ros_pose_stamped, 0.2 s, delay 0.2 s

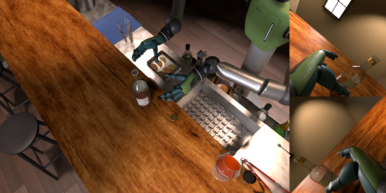R 781 -49 189, 63 74 -25, 76 -65 1, 96, tips 15 -12 123, 21 106 124, 4 106 125, -13 107 122, -28 104 102. L 765 128 184, 78 -56 -26, -59 -81 -1, 96, tips 15 12 123, 24 -106 124, 6 -106 125, -10 -40 67, -21 -39 59. Camera 956 585 1040, -9 -47 -88, -89 43 -14
right_pose: {position: {x: 0.7811, y: -0.0489, z: 0.1889}, orientation: {x: -0.717, y: -0.334, z: -0.555, w: 0.255}}
right_gripper: {position: 0.0960}
right_thumb: {thumb_x: 0.0150, thumb_y: -0.0121, thumb_z: 0.1230}
right_index: {index_x: 0.0211, index_y: 0.1057, index_z: 0.1242}
right_middle: {middle_x: 0.0040, middle_y: 0.1064, middle_z: 0.1253}
right_ring: {ring_x: -0.0125, ring_y: 0.1067, ring_z: 0.1216}
right_little: {little_x: -0.0281, little_y: 0.1044, little_z: 0.1022}
left_pose: {position: {x: 0.7646, y: 0.1284, z: 0.1842}, orientation: {x: 0.755, y: -0.249, z: 0.578, w: 0.183}}
left_gripper: {position: 0.0960}
left_thumb: {thumb_x: 0.0147, thumb_y: 0.0119, thumb_z: 0.1231}
left_index: {index_x: 0.0239, index_y: -0.1056, index_z: 0.1242}
left_middle: {middle_x: 0.0061, middle_y: -0.1064, middle_z: 0.1252}
left_ring: {ring_x: -0.0101, ring_y: -0.0399, ring_z: 0.0667}
left_little: {little_x: -0.0211, little_y: -0.0388, little_z: 0.0593}

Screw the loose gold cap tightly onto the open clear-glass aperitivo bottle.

right_pose: {position: {x: 0.8281, y: 0.0106, z: 0.1666}, orientation: {x: -0.718, y: -0.335, z: -0.555, w: 0.255}}
right_thumb: {thumb_x: 0.0149, thumb_y: -0.0120, thumb_z: 0.1231}
right_index: {index_x: 0.0211, index_y: 0.1056, index_z: 0.1243}
right_ring: {ring_x: -0.0126, ring_y: 0.1067, ring_z: 0.1216}
left_pose: {position: {x: 0.7647, y: 0.1286, z: 0.1840}, orientation: {x: 0.755, y: -0.249, z: 0.578, w: 0.183}}
left_thumb: {thumb_x: 0.0148, thumb_y: 0.0111, thumb_z: 0.1232}
left_index: {index_x: 0.0231, index_y: -0.1058, index_z: 0.1241}
left_ring: {ring_x: -0.0102, ring_y: -0.0400, ring_z: 0.0664}
left_little: {little_x: -0.0208, little_y: -0.0388, little_z: 0.0592}
